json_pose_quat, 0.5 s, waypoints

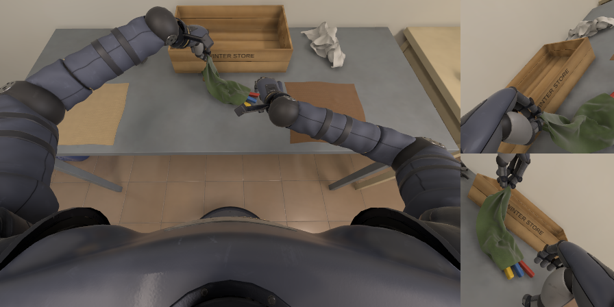R 542 -101 94, 34 3 -94, 94 7 34, 57, tips 15 11 124, 21 83 125, 4 83 125, -13 83 122, -28 86 109. L 662 89 165, 16 -7 -98, -91 38 -18, 0, tips 16 -49 120, 21 -58 126, 4 -50 123, -12 -52 122, -28 -53 110. Base. Head 0 66. Camera 110 0 596, 41 0 -91, 0 -100 0
{"right": {"position": [0.542, -0.101, 0.094], "rotation": [0.118, 0.671, 0.721, 0.129], "gripper": 0.057, "thumb": [0.015, 0.011, 0.124], "index": [0.021, 0.083, 0.125], "middle": [0.004, 0.083, 0.125], "ring": [-0.013, 0.083, 0.122], "little": [-0.028, 0.086, 0.109]}, "left": {"position": [0.662, 0.089, 0.165], "rotation": [0.049, -0.553, 0.829, -0.073], "gripper": 0.000, "thumb": [0.016, -0.049, 0.120], "index": [0.021, -0.058, 0.126], "middle": [0.004, -0.050, 0.123], "ring": [-0.012, -0.052, 0.122], "little": [-0.028, -0.053, 0.110]}, "base": [0.000, 0.000, 0.000], "head": [0.001, 1.150]}

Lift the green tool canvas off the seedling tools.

{"right": {"position": [0.545, -0.089, 0.093], "rotation": [0.122, 0.697, 0.695, 0.124], "gripper": 0.059, "thumb": [0.015, 0.010, 0.124], "index": [0.021, 0.084, 0.125], "middle": [0.004, 0.084, 0.125], "ring": [-0.013, 0.084, 0.122], "little": [-0.028, 0.087, 0.109]}, "left": {"position": [0.650, 0.101, 0.145], "rotation": [0.047, -0.534, 0.841, -0.074], "thumb": [0.018, -0.062, 0.114], "index": [0.020, -0.044, 0.120], "middle": [0.004, -0.049, 0.122]}}
